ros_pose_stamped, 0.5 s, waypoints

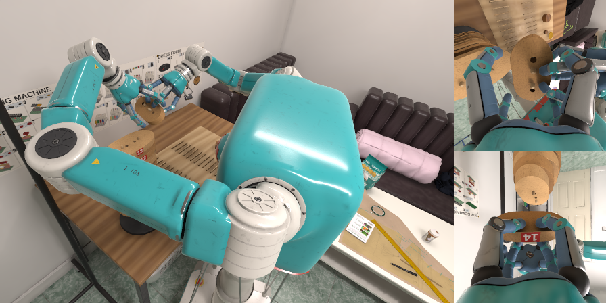R 422 -123 498, 38 73 -57, -43 68 59, 27, tips 0 -20 121, 21 0 122, 0 21 122, -20 0 122. L 438 -94 500, -28 -50 -82, 33 -85 41, 109, tips 0 61 123, 61 0 124, 0 -61 123, -61 0 123. Base. Camera 58 477 917, 13 -75 -65, -95 -28 13
right_pose: {position: {x: 0.4223, y: -0.1228, z: 0.4982}, orientation: {x: -0.127, y: 0.876, z: 0.379, w: 0.271}}
right_gripper: {position: 0.0274}
right_thumb: {thumb_x: 0.0000, thumb_y: -0.0198, thumb_z: 0.1210}
right_index: {index_x: 0.0206, index_y: 0.0000, index_z: 0.1223}
right_middle: {middle_x: 0.0000, middle_y: 0.0210, middle_z: 0.1217}
right_ring: {ring_x: -0.0205, ring_y: 0.0000, ring_z: 0.1219}
left_pose: {position: {x: 0.4381, y: -0.0941, z: 0.5004}, orientation: {x: 0.945, y: 0.127, z: -0.181, w: 0.242}}
left_gripper: {position: 0.1089}
left_thumb: {thumb_x: 0.0000, thumb_y: 0.0611, thumb_z: 0.1233}
left_index: {index_x: 0.0606, index_y: 0.0000, index_z: 0.1236}
left_middle: {middle_x: 0.0000, middle_y: -0.0612, middle_z: 0.1235}
left_ring: {ring_x: -0.0610, ring_y: 0.0000, ring_z: 0.1233}
base: {forward: 0.0000, left: 0.0000, turn_left: 0.000}

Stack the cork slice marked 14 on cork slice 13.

right_pose: {position: {x: 0.4223, y: -0.1228, z: 0.4984}, orientation: {x: -0.126, y: 0.875, z: 0.380, w: 0.272}}
right_gripper: {position: 0.0124}
right_thumb: {thumb_x: 0.0000, thumb_y: 0.0091, thumb_z: 0.1002}
right_index: {index_x: -0.0224, index_y: 0.0010, index_z: 0.0823}
right_middle: {middle_x: 0.0010, middle_y: -0.0200, middle_z: 0.0857}
right_ring: {ring_x: 0.0215, ring_y: 0.0010, ring_z: 0.0859}
left_pose: {position: {x: 0.4335, y: -0.1013, z: 0.4877}, orientation: {x: 0.944, y: 0.126, z: -0.181, w: 0.243}}
left_gripper: {position: 0.1067}
left_thumb: {thumb_x: 0.0000, thumb_y: 0.0581, thumb_z: 0.1233}
left_index: {index_x: 0.0593, index_y: 0.0000, index_z: 0.1235}
left_middle: {middle_x: 0.0000, middle_y: -0.0599, middle_z: 0.1234}
left_ring: {ring_x: -0.0592, ring_y: 0.0000, ring_z: 0.1233}
base: {forward: 0.0000, left: -0.0001, turn_left: 0.000}
